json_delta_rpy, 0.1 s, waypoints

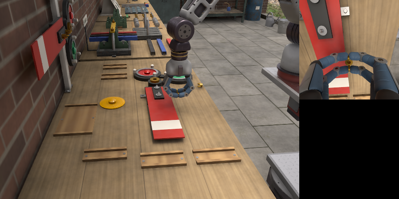R 838 129 64, 0 1 -100, -100 5 0, 0, tips 18 -8 130, 18 7 130, -18 8 130, -18 -8 130. Base. Camera 1018 1017 522, -7 -88 -47, -100 9 -1

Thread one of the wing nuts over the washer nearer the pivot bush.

{"arm": {"position": {"x": 37.8, "y": -68.9, "z": 0.2}, "rotation": {"roll": -0.6, "pitch": 0.3, "yaw": -2.1}, "thumb": {"thumb_x": 0.0, "thumb_y": 4.8, "thumb_z": -3.3}, "index": {"index_x": 0.0, "index_y": -10.1, "index_z": -6.1}, "middle": {"middle_x": 0.0, "middle_y": -10.3, "middle_z": -6.1}, "ring": {"ring_x": 0.0, "ring_y": 10.6, "ring_z": -6.3}}, "base": {"forward": -0.3, "left": 0.0, "turn_left": 0.1}}
